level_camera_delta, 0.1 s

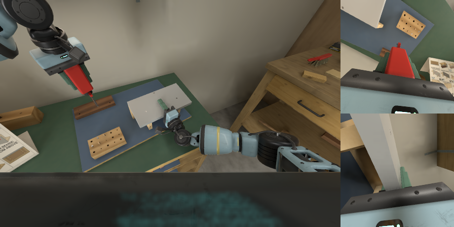R -49 449 442, -52 -15 84, 8 -99 -13, 18. L -298 258 353, -8 99 14, -69 5 -73, 42. Base. Head 0 50. Camera 582, 0 77 64, 100 0 0

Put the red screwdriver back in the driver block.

R499452500503500502483 L500497499500500500490 B500500500
